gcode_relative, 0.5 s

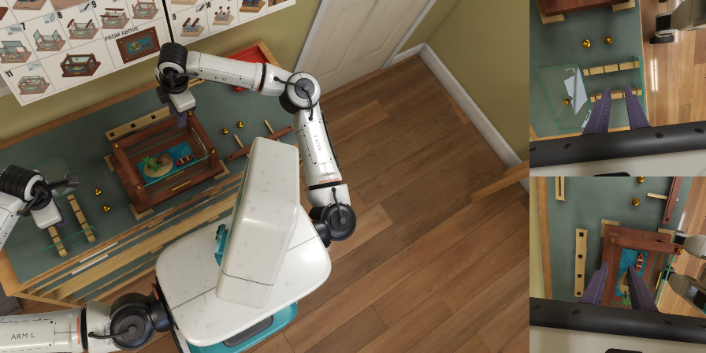R 514 -50 197, -1 0 -100, -100 -8 1, 36. L 385 332 150, 0 0 -100, -100 -7 0, 26. Base. Camera -20 146 1237, 24 -30 -92, -45 -87 17

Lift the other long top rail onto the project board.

T1 G91 G1 X11.7 Y28.6 Z-0.2
